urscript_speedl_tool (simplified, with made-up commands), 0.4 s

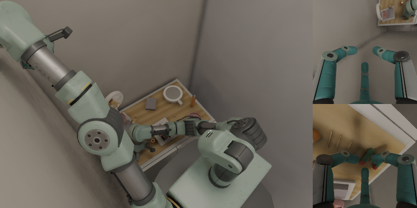R -127 1229 430, -10 99 -5, -82 -11 -56, 28, tips 0 -22 132, 19 11 133, -19 11 133. L -324 493 451, -13 89 43, 84 34 -43, 40, tips 0 28 147, 24 -14 146, -24 -14 147. Base. Camera 1265, -1 86 52, 100 2 0

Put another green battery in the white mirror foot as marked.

right: speedl(in_tool([0.001, 0.015, 0.013, 0.09, 0.02, 0.01]), a=5)
right: rq_move(204)
right: set_thumb([0.000, 0.000, 0.000])
right: set_index([0.000, 0.000, 0.000])
right: set_middle([0.000, 0.000, 0.000])
left: speedl(in_tool([-0.001, 0.000, -0.001, 0.00, 0.00, 0.00]), a=5)
left: rq_move(183)
left: set_thumb([0.000, 0.000, 0.000])
left: set_index([0.000, 0.000, 0.000])
left: set_middle([0.000, 0.000, 0.000])
set_base([0.000, 0.000, 0.000])
